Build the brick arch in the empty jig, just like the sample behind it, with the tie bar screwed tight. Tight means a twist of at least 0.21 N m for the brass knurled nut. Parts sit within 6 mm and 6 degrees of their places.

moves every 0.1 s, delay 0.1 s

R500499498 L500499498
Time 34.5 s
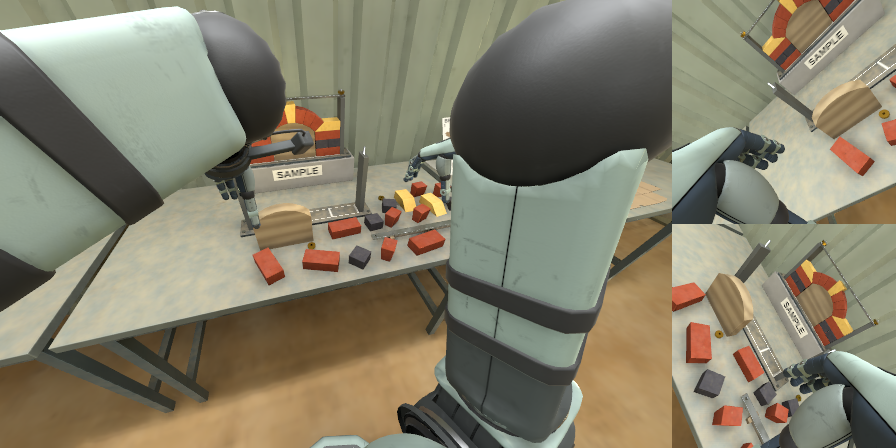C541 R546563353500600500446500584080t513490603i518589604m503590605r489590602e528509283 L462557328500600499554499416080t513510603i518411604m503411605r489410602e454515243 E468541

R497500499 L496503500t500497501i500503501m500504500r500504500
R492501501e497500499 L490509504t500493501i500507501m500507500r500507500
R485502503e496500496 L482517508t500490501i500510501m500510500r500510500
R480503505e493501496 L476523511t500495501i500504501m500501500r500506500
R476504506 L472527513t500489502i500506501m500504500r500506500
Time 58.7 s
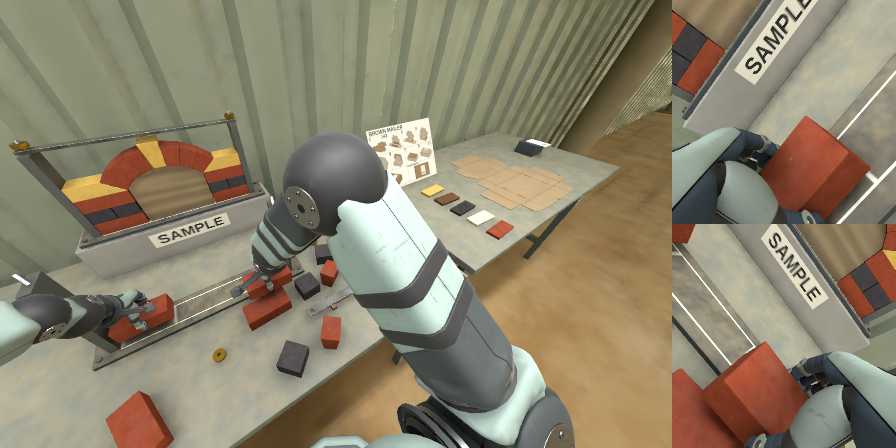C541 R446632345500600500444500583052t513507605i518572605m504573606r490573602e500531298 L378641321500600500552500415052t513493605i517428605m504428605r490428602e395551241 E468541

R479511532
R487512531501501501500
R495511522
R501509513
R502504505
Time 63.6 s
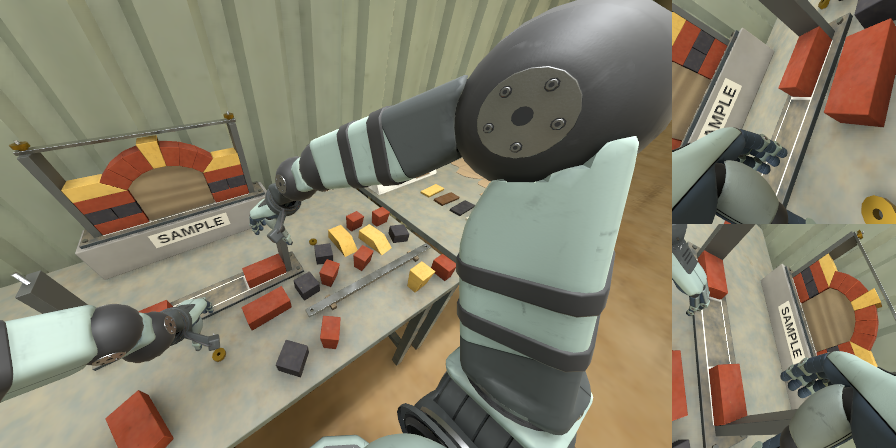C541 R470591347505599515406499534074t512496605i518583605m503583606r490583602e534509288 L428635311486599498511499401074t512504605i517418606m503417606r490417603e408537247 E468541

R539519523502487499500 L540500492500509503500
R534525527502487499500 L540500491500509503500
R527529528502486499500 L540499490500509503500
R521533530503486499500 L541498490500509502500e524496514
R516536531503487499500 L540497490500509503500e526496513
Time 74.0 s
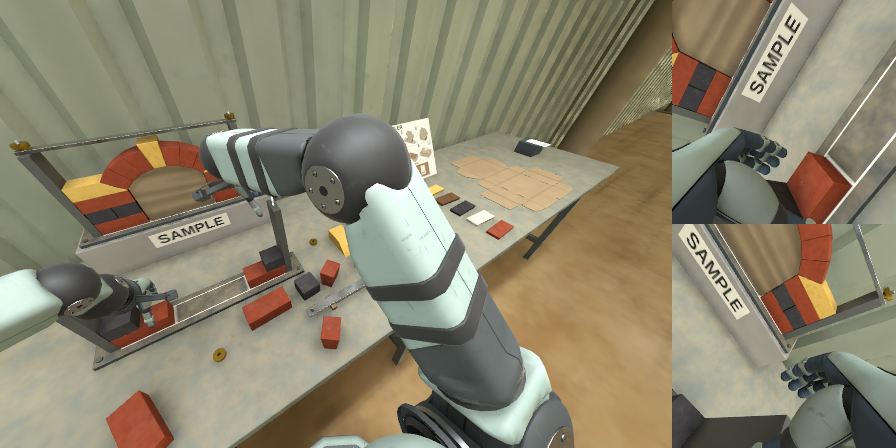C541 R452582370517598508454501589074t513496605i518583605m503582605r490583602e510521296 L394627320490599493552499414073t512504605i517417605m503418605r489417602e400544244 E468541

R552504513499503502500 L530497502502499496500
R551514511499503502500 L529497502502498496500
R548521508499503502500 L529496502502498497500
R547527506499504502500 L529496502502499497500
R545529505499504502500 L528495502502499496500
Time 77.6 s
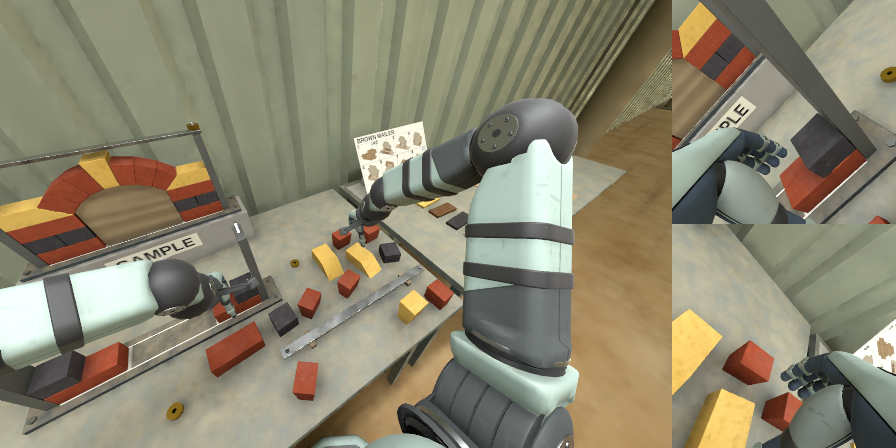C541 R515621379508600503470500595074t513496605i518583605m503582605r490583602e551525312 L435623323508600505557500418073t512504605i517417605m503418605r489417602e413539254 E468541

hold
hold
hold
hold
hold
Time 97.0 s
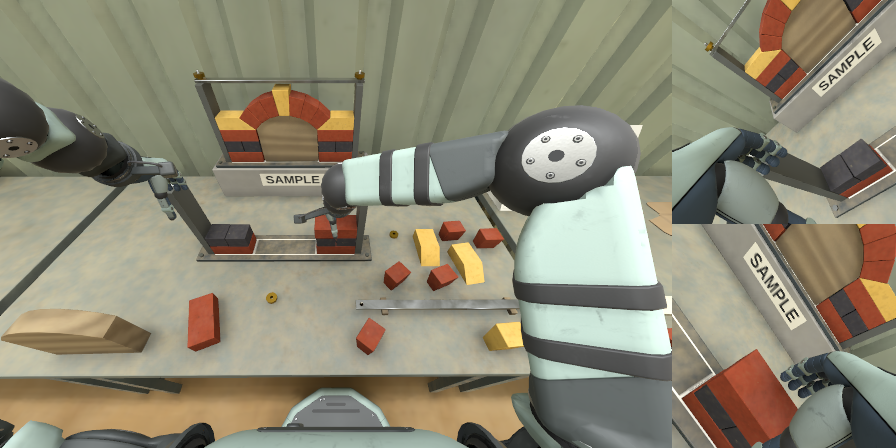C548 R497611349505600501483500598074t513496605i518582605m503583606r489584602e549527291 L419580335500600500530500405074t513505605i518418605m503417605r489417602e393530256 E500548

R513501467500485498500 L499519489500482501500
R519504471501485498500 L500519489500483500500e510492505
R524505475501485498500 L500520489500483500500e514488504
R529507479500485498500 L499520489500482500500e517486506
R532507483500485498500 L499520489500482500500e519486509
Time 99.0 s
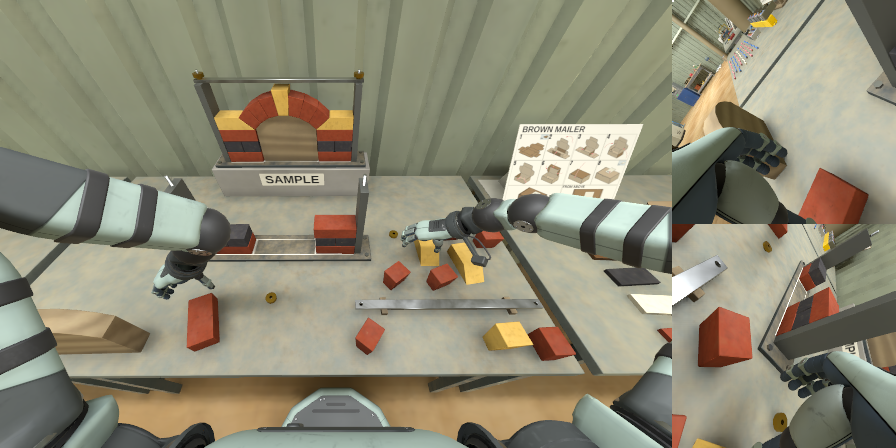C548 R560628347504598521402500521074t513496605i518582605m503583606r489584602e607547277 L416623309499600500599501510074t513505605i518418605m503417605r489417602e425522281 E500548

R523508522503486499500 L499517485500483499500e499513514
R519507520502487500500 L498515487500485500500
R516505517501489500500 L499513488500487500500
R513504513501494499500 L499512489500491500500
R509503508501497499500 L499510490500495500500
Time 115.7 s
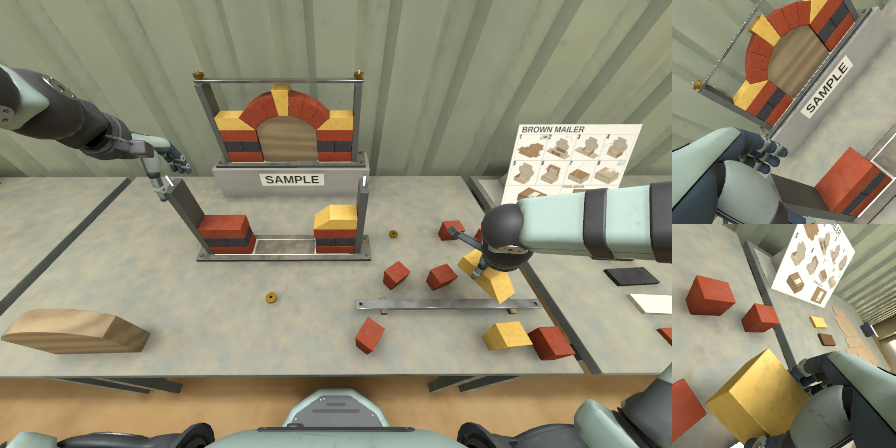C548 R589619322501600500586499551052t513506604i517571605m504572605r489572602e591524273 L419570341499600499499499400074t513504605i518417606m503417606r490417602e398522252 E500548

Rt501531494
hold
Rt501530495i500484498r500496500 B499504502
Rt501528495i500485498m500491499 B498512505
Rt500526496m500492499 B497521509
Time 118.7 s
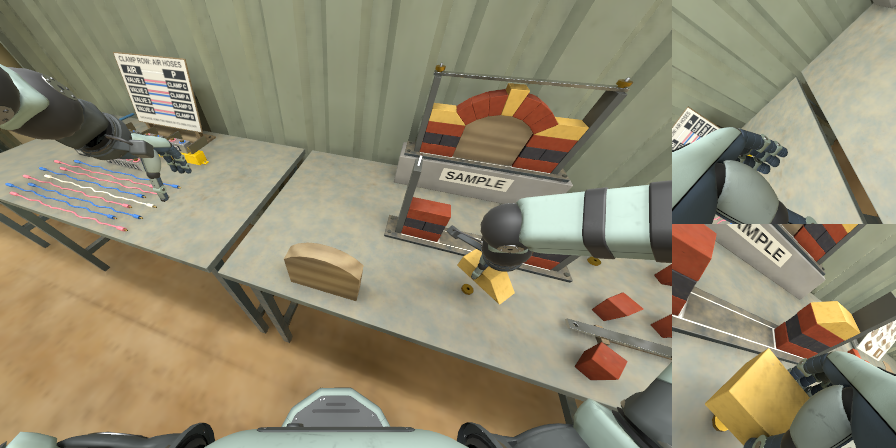C548 R589619322501600500586499551052t513506605i518571605m503571605r489572602e591524273 L419570341499600499499499400074t513504605i518417606m503417606r490417602e398522251 E500548

Rt500527496i500485499m501492499
Rt500526496i500486499
Rt500525496i500487499
Rt500529495i499485498m500491499
R499497500500499500500t501530494i499484498
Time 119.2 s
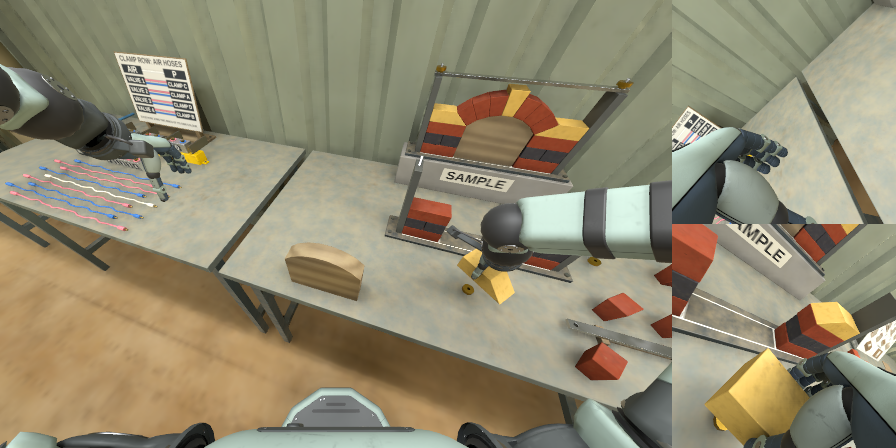C548 R589619322501600500586499551052t513506605i518571606m504572605r489572602e591524273 L419570341499600499499499400074t513504605i518417606m503417606r490417602e398522251 E500548

R497495506500497500500t501531494i499483498m500490498
R494492514500494500500
R491488524500490500500t501528495i500485498m500491498
R488485532501487500500
R485482537501484500500t500526496i500486499m500492499
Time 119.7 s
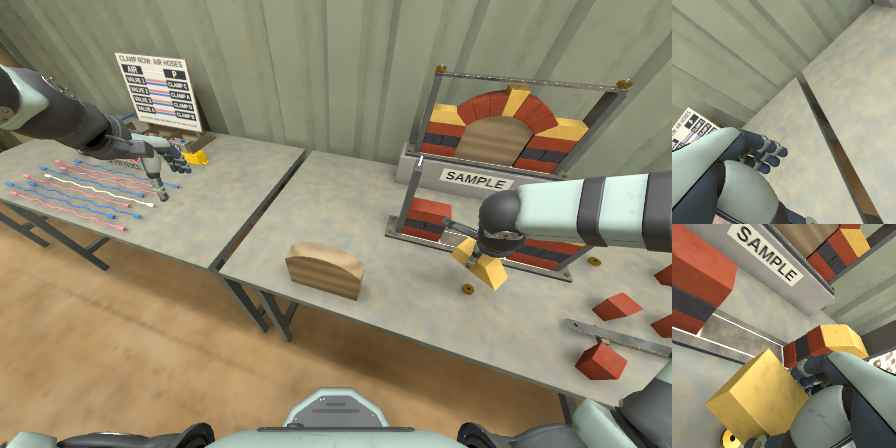C548 R584614335501600500576499565052t513506605i518571605m504572605r489572602e589524274 L419570341499600499499499400074t513504605i518417606m503417606r490417602e398522251 E500548

R483480541500482500500t500525496i500487499
R483481545500482500500
R485484546501482500500t500524497
R486487547501481500500
R487489546501481500500
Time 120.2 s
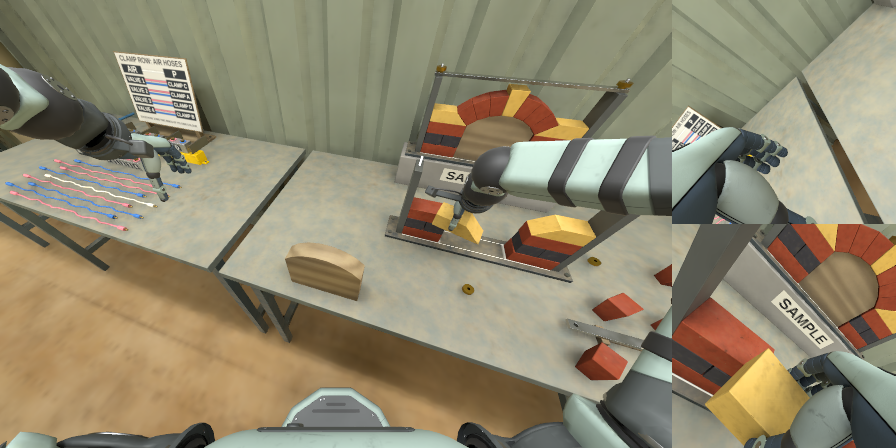C548 R576607358501600500551500586052t512506605i518571605m503572605r489572602e584526280 L419570341499600499499499400074t513504605i518417606m503417606r490417602e398522251 E500548

R488493542501483500500t501529495i500484498m501491499
R489498535500487500500t501532494i500483498m501490498
R491503525500491500500t501533493i499482497
R493505515501495500500m500490498
R497503505t501532493
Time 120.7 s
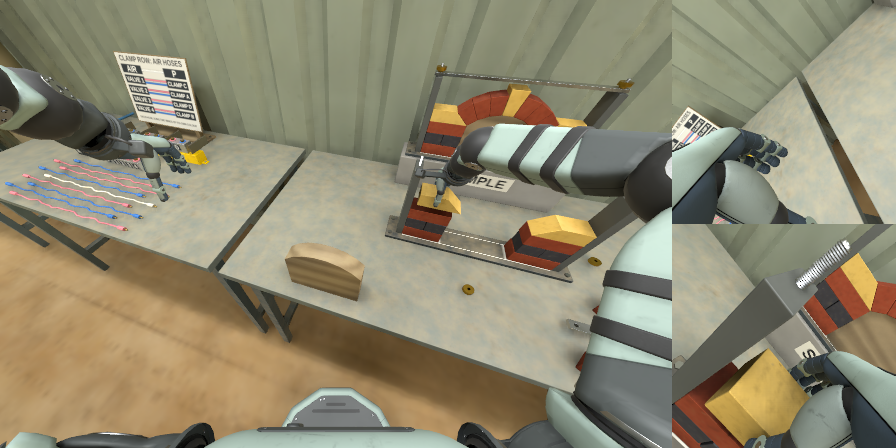C548 R570608375501600500531500595052t512506605i517571605m504571605r489572602e578532289 L419570341499600499499499400074t513504605i518417606m503417606r490417602e398522251 E500548

hold
Rt501531494i500483498
R500497498t501528495i500485498m500491498
Rt500525496i500486499m500492499
Rt500523497i500488499m500493499
Rt500522497r501497500
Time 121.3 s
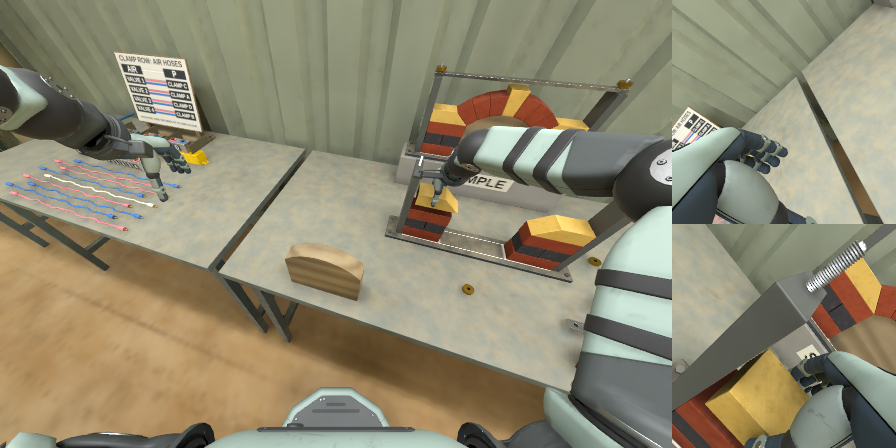C548 R570608376501600500531499595052t513506605i517571605m503572605r489572602e578532289 L419570341499600499499499400074t513504605i518417606m503417606r490417602e398522251 E500548

Rt500521497i500488499
Ri500489499
Rt500525496i500486499m501492499
Rt501528495i500485498m501491498
Rt501529495i500484498
R498500500
R495504501500499500500m500491499
R494507501
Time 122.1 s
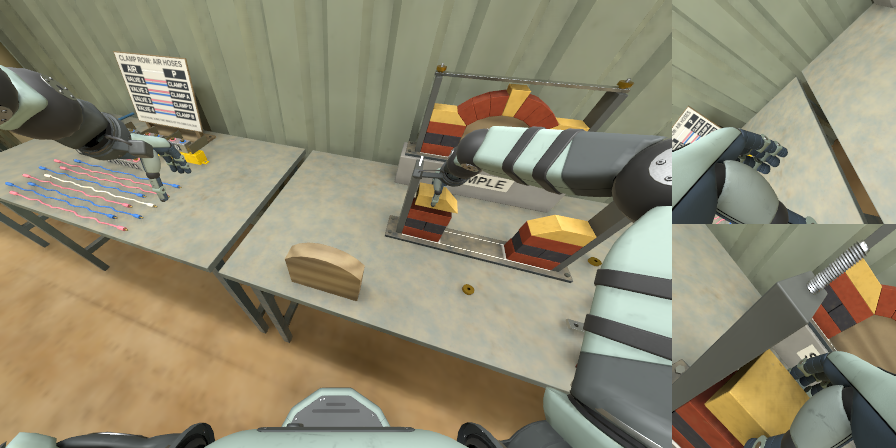C548 R568609376500600500530500595052t512506604i518571605m504572605r490572603e578533290 L419570341499600499499499400074t513504605i518417606m503417606r490417602e398522251 E500548

R496507500t501527496i499486499m500492499
R498507499t500513499i500493499m500496499r500498500
R499505499t500499500i501500500m500500499r500501500
R499502499i500501500m500501500
Ri500501500
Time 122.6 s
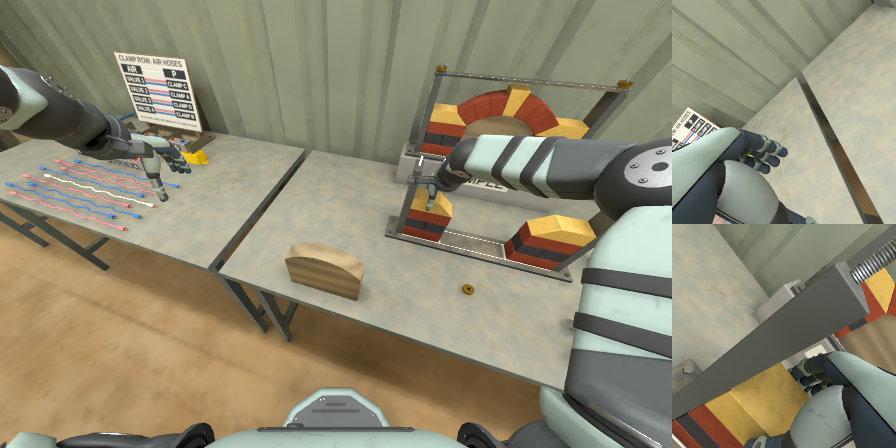C548 R567613377501600500530499595055t512504604i518572605m504572605r489573603e577534292 L419570341499600499499499400074t513504605i518417606m503417606r490417602e398522251 E500548

Rt501500500i500501500m500501500r500502500
Rt500499500i500501500m500502500r500502500
Rt500495500i500505500m500505500r500506500
Rt500492500i500508500m500508500r500508500
R501500498i500509500m500508500r500509500
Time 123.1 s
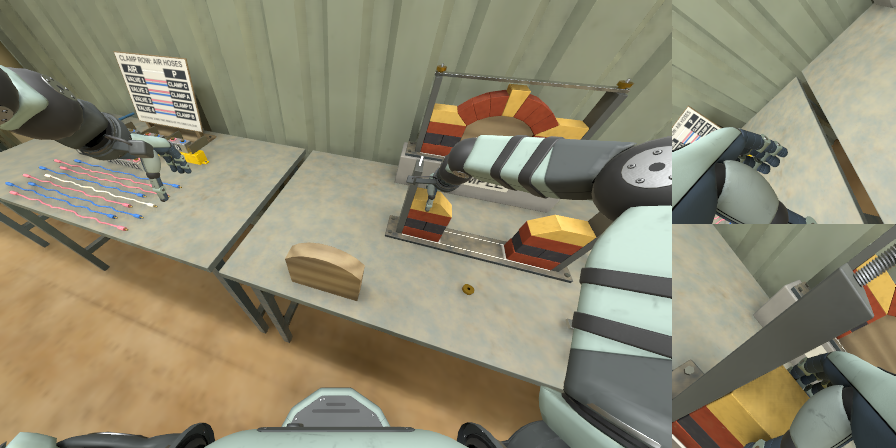C548 R567613377501600500530499595065t512500604i518577605m504578605r489578603e577534292 L419570341499600499499499400074t513504605i518417606m503417606r490417602e398522251 E500548

R502500498i500505500r500505500
hold
Rm499501500
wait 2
R500489499t500503500i500497500m500498500
R500478498t500506500i500494500m500495500r500497499e500494495
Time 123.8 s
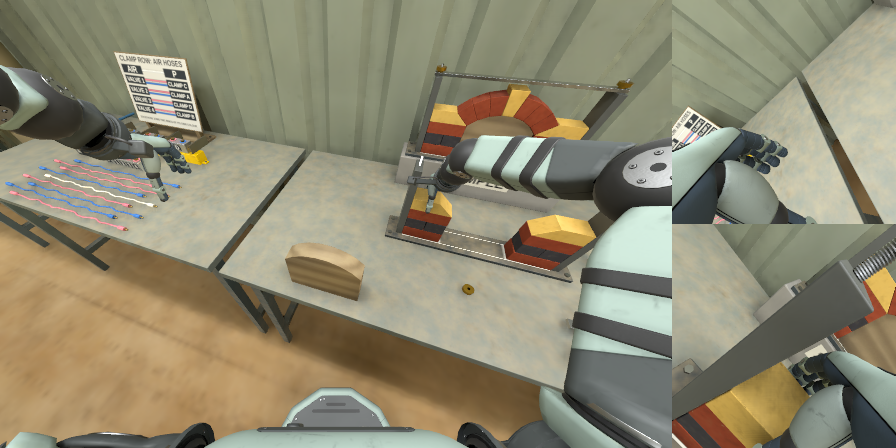C548 R568613377501600500530500595074t512496604i518582605m503583605r489583603e577534291 L419570341499600499499499400074t513504605i518417606m503417606r490417602e399522251 E500548

R499468493
R497465485t500505500i500496500m500495500r500496500
R491476470t500504500i500497500m500499500r500495500
R484492456t500511500i499493500m500497500
R476502455t500501500i500499500m500499500
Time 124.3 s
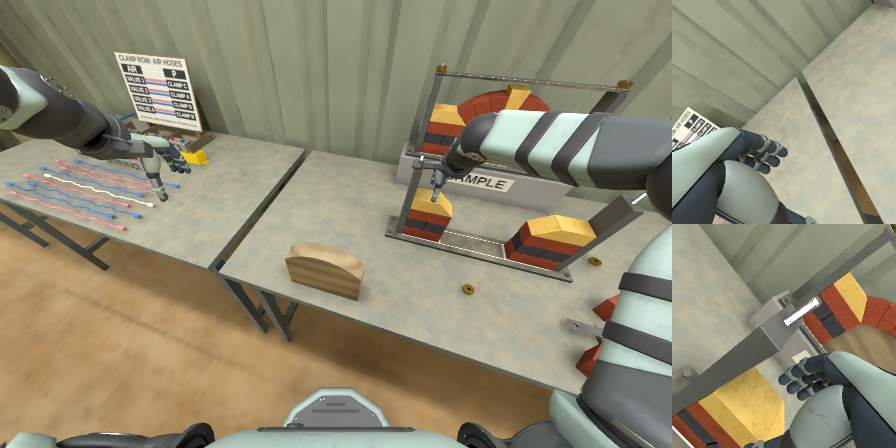C548 R564599367501600501530499595060t513503604i518575605m503577605r489578602e580524281 L420570341499600499499499400074t513504605i518417606m503417606r490417602e399522251 E500548

R469505459i500501500
R461504466t500495500
R455502473
R451498478
R451496481e470494504
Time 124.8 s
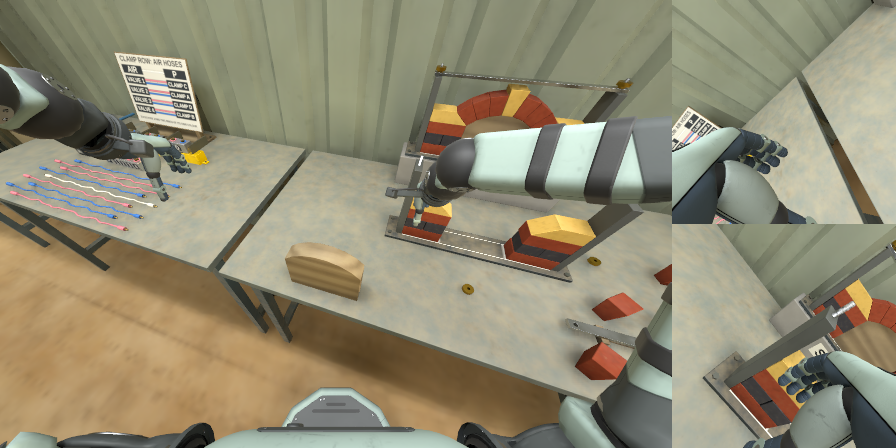C548 R541600347501600501530499595059t512503605i518575605m503576605r489576602e570517277 L420570341499600499499499400074t513504605i518417606m503417606r490417602e399522251 E500548

R451495481499499501500e469495503
R452494481e466494500
R452493481e463495498
R452494481e463497497
R452495480e463499496
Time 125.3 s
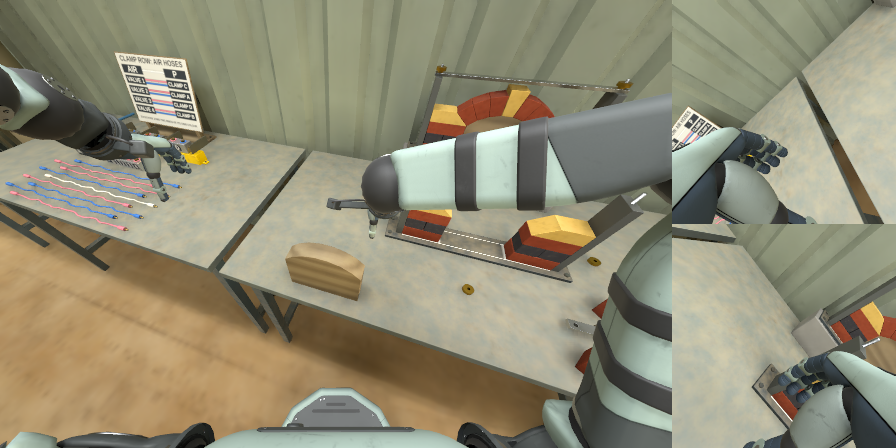C548 R517598338501600500530500596060t513503605i518575605m503576605r489576602e551514276 L420570341499600499499499400074t513504605i518417606m503417606r490417602e399522252 E500548

R454497480e464501495
R459501481e467504496
R466505483
R478510489
R489512494
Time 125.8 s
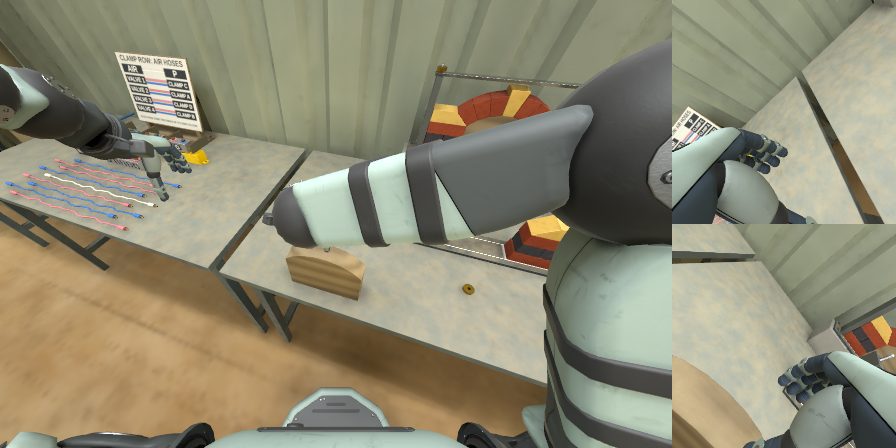C548 R493600328501600500530500595060t513503605i518575605m503576605r489576602e535516275 L420570341499600499499499400074t513504605i518417606m503417606r490417602e399522252 E500548

R496508497
hold
hold
hold
hold
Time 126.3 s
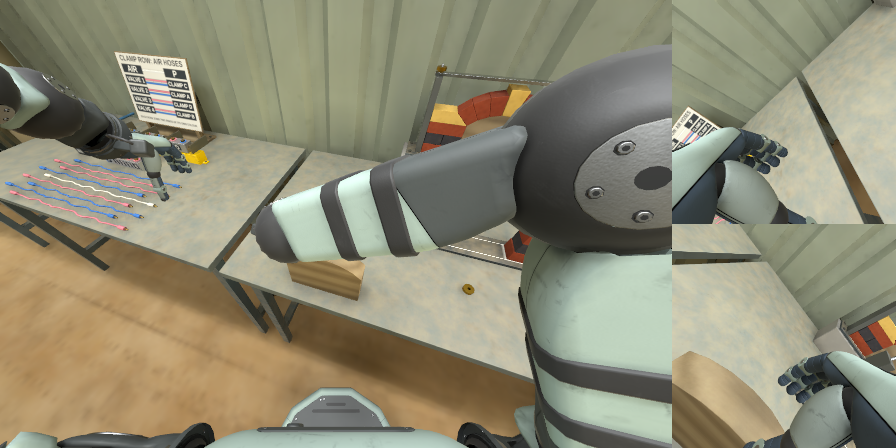C548 R492602327501600500530500596060t513503605i518575605m503576605r489576602e533517275 L420570341499600499499499400074t513504605i518417606m503417606r490417602e399522252 E500548

hold
hold
R502499500
hold
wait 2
R501506498t500503500i500497500m500497500r500497500
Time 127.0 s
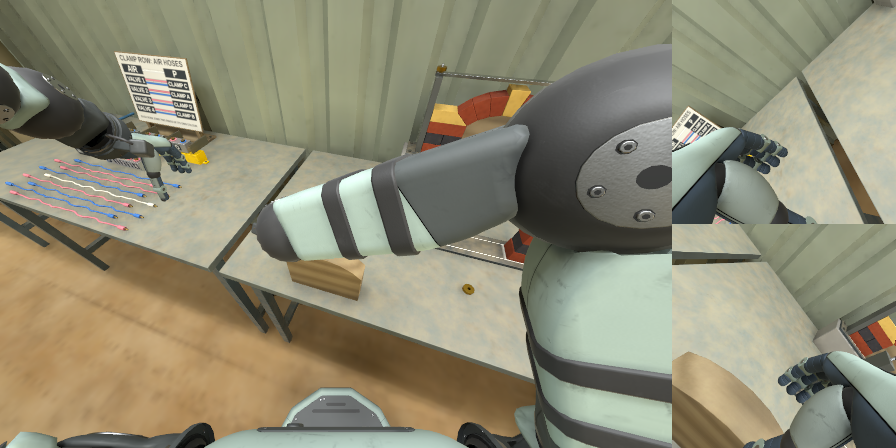C548 R492602328500600500530500596060t513503605i518575605m503576605r489576602e533517275 L420570341499600499499499400074t513504605i518417606m503417606r490417602e399522252 E500548

R501514498t500506500i500496500m500498500
R501524498501499500500t500501500i500498500m500499500r500499500
R501530499t500502500i500498500m500499500r500499500
R501527499t500499500i500501500m500498500
R501519499t500501500i500498500r500498500e495513513
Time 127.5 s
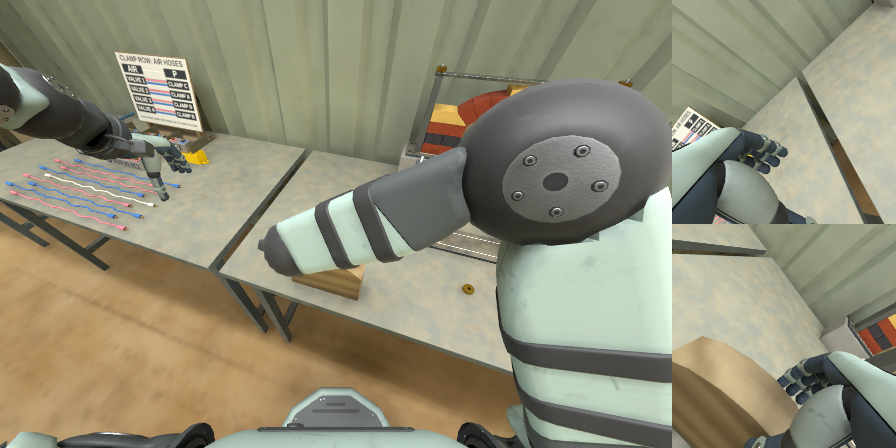C548 R492615327501600500529500596054t513506605i518572605m503574605r490574602e529522280 L420570341499600499499499400074t513504605i518417606m503417606r490417602e399522252 E500548

R501512498t500504500i500495500m500495500r500495500e498510511
R501507499t500508500i500491500m500493500r500492500
R501504498t500511500i500489500m500490500r500490500
Rt500510500i500495500r500495500
Rt500498500i500501500m500498500
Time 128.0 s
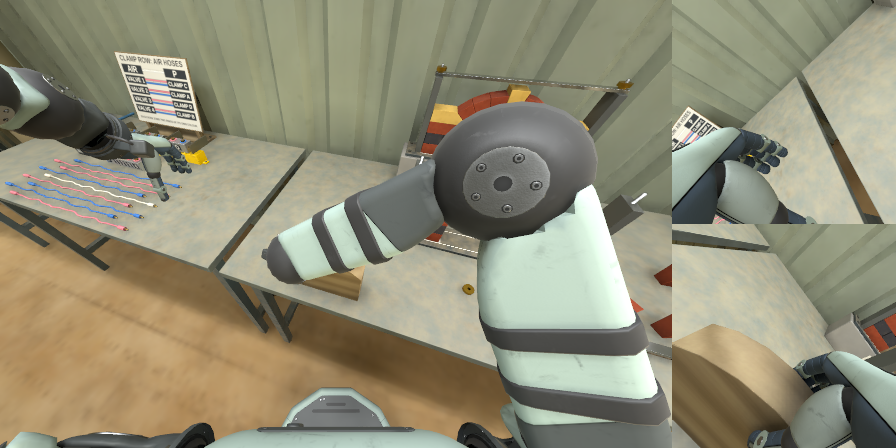C548 R492619327501600501529499596042t513511605i518566605m503566606r489565602e528525283 L420570341499600499499499400074t513504605i518417606m503417606r490417602e399522252 E500548

Rt501512498i500494499m500498499r500499500
R501500499t502526494i499485497m500494498r500497500
Rt503536488i499479495m500490497r500495499
R501498499t503534489
R502491499t503534488i500477494m501487497
R505484500
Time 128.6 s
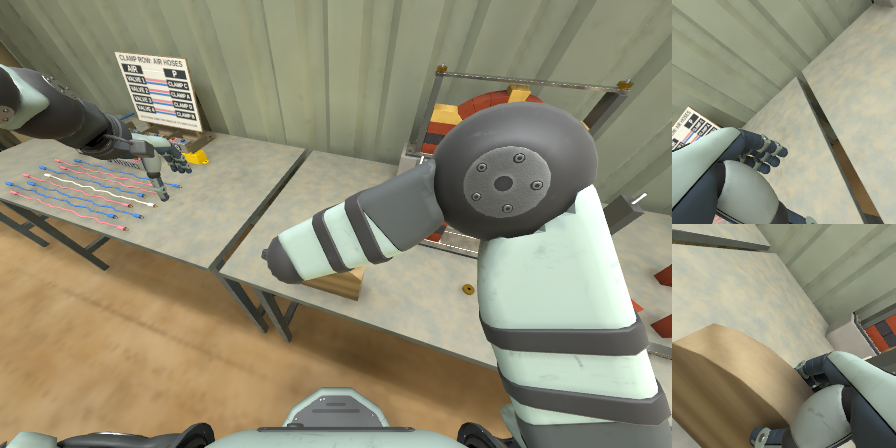C548 R492617327501600500528500596038t514514605i518565605m503565605r489565602e529524282 L420570341499600499499499400074t513504605i518417606m503417606r490417602e399522251 E500548

R517479502m501488497
R530476504t502533489i499479495m500489497
R541477507t501530490i499481495m500490497
R548481508t501528492i499483496m500491498
R550483507t501526493i499484497m500492498r501496500
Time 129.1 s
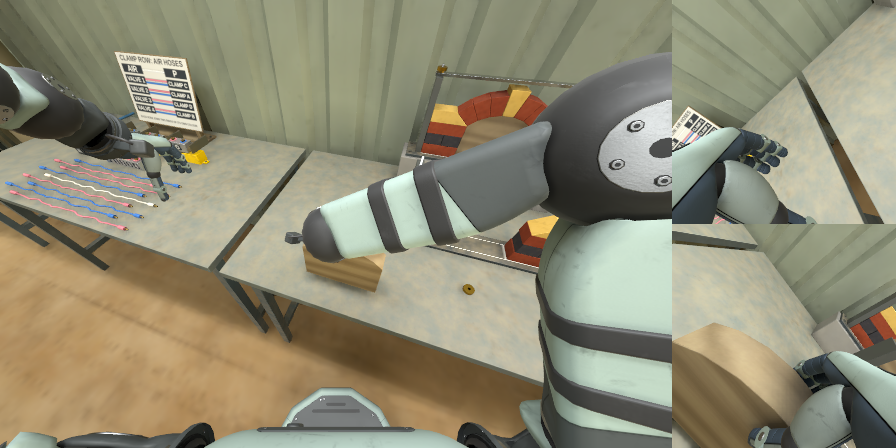C548 R509608331500600500529500596038t513514605i518564605m504565605r489565602e546517280 L420570341499600499499499400074t513504605i518417606m503417606r490417602e399522251 E500548

R550483507t500525494r501497500
R549484505500501499500t500524494i499485497e545497492
R549483503t500523494m500493498e545499489
R550482502i499486497e544500484
R549482502t500524494e543501481
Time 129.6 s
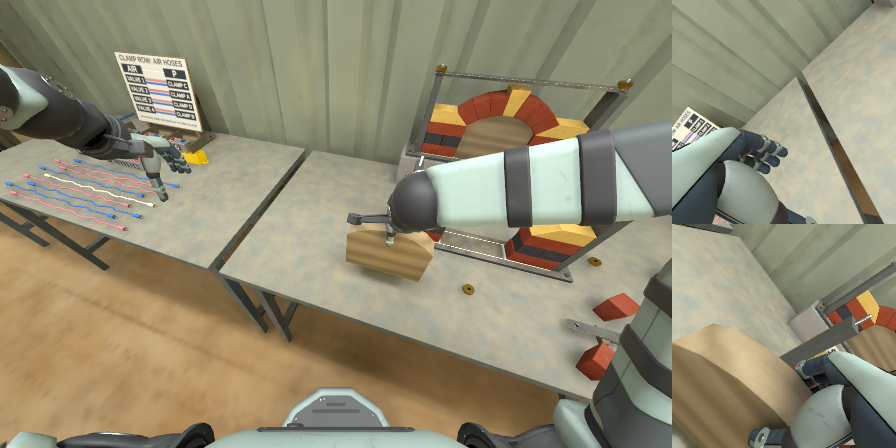C548 R536599334501600501529499596038t513513605i518564606m503565605r490565602e571515273 L420570341499600499499499400074t513504605i518417606m503417606r490417602e399522251 E500548

R550481501t501526493i499484497m500492498e542504479
R549481501t501528492i500483496m500491498r500496499e539506477
R549480501
R548480502e536514481
R548480503e540524488
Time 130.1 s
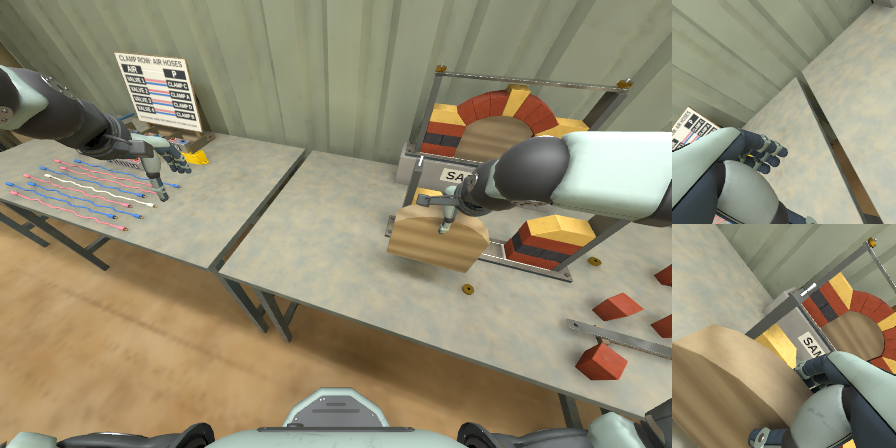C548 R566589336501600501529499596038t513514605i518564606m503564606r490564602e594520261 L419570341499600499499499400074t513504605i518417606m503417606r490417602e398522251 E500548

R548481504500501500500t500527493e534525490
R548480507
R546480510
R544481515t500526493i499485497m501492498r500497500
R542483520
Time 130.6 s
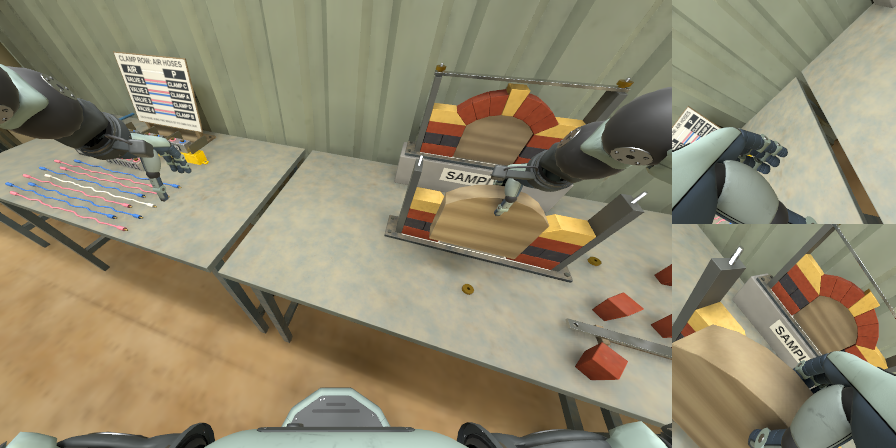C548 R590580342500600501530499595038t513513605i518564605m503564606r490564602e606529256 L419570341499600499499499400074t513504605i518417606m503417606r490417602e398522251 E500548

R539486527
R535490532
R528496533
R521500530
R512504522
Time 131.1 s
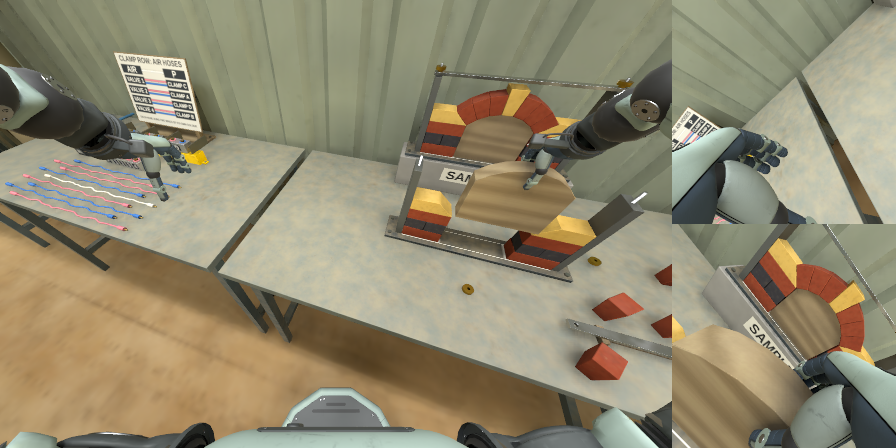C548 R608578360500600500530500595038t512513605i517564606m504565606r490565602e601530267 L419570341499600499499499400074t513504605i518417606m503417606r490417602e398522251 E500548

R506506513501501500500
R502502505
hold
hold
hold
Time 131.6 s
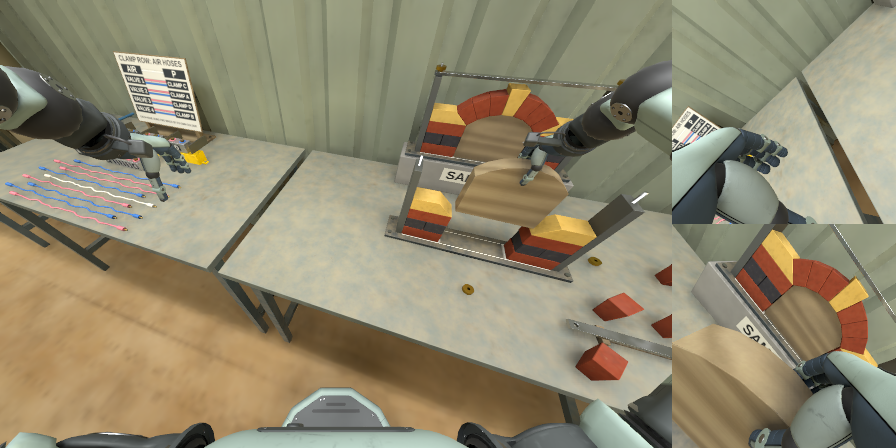C548 R609580363500600501531499595038t512513605i517564606m504565606r490565602e600531271 L419570341499600499499499400074t513504605i518417606m503417606r490417602e398522251 E500548

Rt501525494i500485497
hold
R498497498
R497497497
R497496497
hold
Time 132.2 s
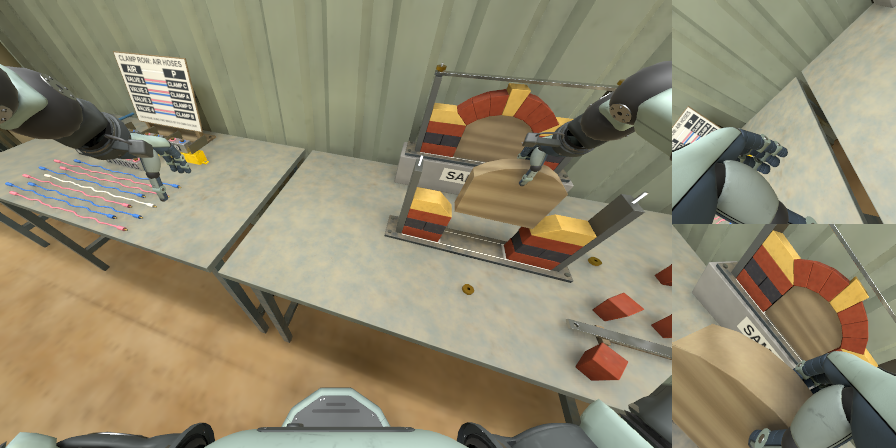C548 R609580363500600501531499595038t512513605i518564606m504564606r490565602e600531270 L419570341499600499499499400074t513504605i518417606m503417606r490417602e398522251 E500548

hold
hold
R500500498
R500503498500499500500
R500504498
R500503499
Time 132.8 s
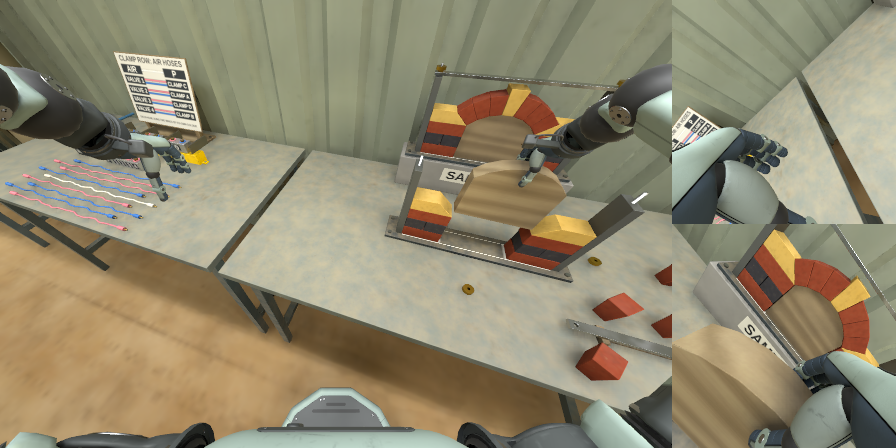C548 R609582363500600501530499595038t512513605i518564606m504564606r490565602e601532270 L419570341499600499499499400074t513504605i518417606m503417606r490417602e398522251 E500548

R499504499
R498505498
R499505498
R499504498
R499501498
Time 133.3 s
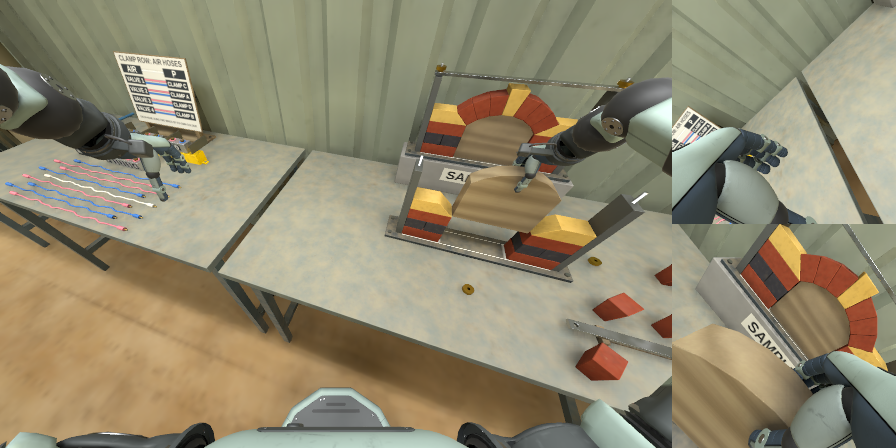C548 R609586363500600501530499595038t512513605i518564606m504564606r490565602e602533270 L419570341499600499499499400074t513504605i518417606m503417606r490417602e398522251 E500548

R499498498
hold
hold
R499498498
R499501498
